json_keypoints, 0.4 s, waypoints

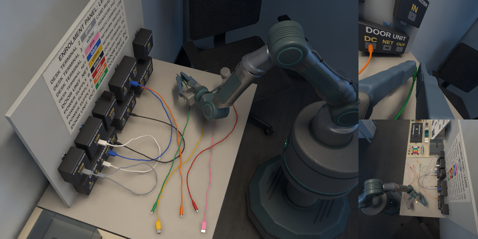R 647 127 87, 86 -46 -21, -43 -89 14, 8. Base. Camera 117 1003 1254, 30 -48 -82, -86 -52 -1
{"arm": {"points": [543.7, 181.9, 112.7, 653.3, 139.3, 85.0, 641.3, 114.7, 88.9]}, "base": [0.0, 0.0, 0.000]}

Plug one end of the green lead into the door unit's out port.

{"arm": {"points": [598.8, 129.6, 120.1, 713.6, 134.4, 84.1, 713.9, 114.8, 87.9]}, "base": [0.1, 0.1, 0.000]}
